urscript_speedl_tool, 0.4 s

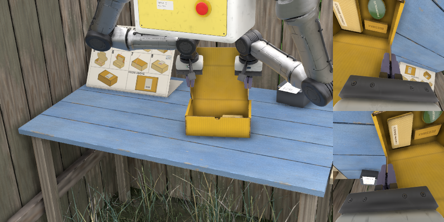R 267 689 1622, 4 97 23, -98 0 19, 2. L 59 690 1660, 4 97 23, -99 0 15, 2. Base. Camera 871, -2 44 90, 100 5 0

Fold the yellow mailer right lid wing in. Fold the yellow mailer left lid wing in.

speedl(in_tool([0.080, 0.003, 0.049, -0.02, -0.80, 0.14]), a=5) # right
rq_move(254) # right
speedl(in_tool([0.083, -0.004, 0.047, 0.02, -0.81, -0.13]), a=5) # left
rq_move(255) # left
set_base([0.000, 0.000, 0.000])
